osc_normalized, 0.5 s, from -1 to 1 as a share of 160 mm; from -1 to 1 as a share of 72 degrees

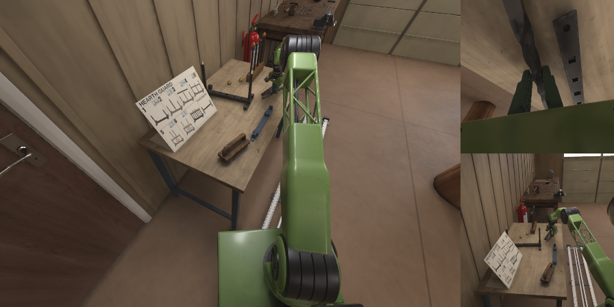R 1125 -198 769, 6 -10 -99, 82 57 -1, 20. Base. Camera 16 190 1487, 62 -4 -78, -6 -100 0

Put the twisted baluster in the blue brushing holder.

[-0.704, 0.221, 0.237, -0.061, 0.048, 0.127, 1.00, 0.000, 0.000, 0.000]
